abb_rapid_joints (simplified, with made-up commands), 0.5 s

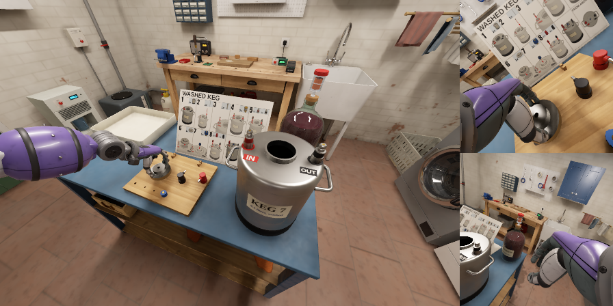R joints 120 95 -60 122 -79 64 -151, 435 -314 392, 17 32 -93, 97 10 21, 20, tips 15 29 125, 24 64 125, 6 64 125, -10 40 66. L joints 98 84 -96 96 73 -27 17, 488 442 47, 0 0 -100, -100 9 0, 60, tips 15 -9 124, 24 -84 125, 6 -84 125, -10 -40 66. Torso joints 398. Base. Head 18 43. Camera 176 26 523, 70 23 -68, 32 -95 0
T_ROB_R: MoveAbsJ [119.7,95.4,-60.2,121.7,-78.6,64.0,-151.5], v10, fine, tool0;
T_ROB_R: g_MoveTo 20.1;
T_ROB_R: Set_thumb [15.4,29.2,124.6];
T_ROB_R: Set_index [23.7,64.3,125.2];
T_ROB_R: Set_middle [6.0,64.3,125.4];
T_ROB_R: Set_ring [-9.9,40.3,65.7];
T_ROB_L: MoveAbsJ [98.0,83.7,-96.5,96.0,73.0,-26.9,17.1], v10, fine, tool0;
T_ROB_L: g_MoveTo 60.1;
T_ROB_L: Set_thumb [14.8,-9.3,124.1];
T_ROB_L: Set_index [23.7,-84.3,125.4];
T_ROB_L: Set_middle [6.0,-84.4,124.9];
T_ROB_L: Set_ring [-10.2,-40.5,65.9];
Set_torso [397.6];
Set_base [0.0,0.0,0.0];
Set_head [18.5,42.6];

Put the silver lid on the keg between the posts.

T_ROB_R: g_MoveTo 20.0;
T_ROB_R: Set_thumb [15.4,29.0,124.6];
T_ROB_R: Set_index [23.5,64.7,125.5];
T_ROB_R: Set_middle [6.0,64.2,125.4];
T_ROB_R: Set_ring [-9.9,40.3,65.8];
T_ROB_L: g_MoveTo 41.7;
T_ROB_L: Set_thumb [14.9,-18.0,124.1];
T_ROB_L: Set_index [23.6,-74.5,125.5];
T_ROB_L: Set_middle [6.0,-76.2,124.9];
T_ROB_L: Set_ring [-10.2,-40.5,66.0];
Set_base [0.1,0.0,0.0];
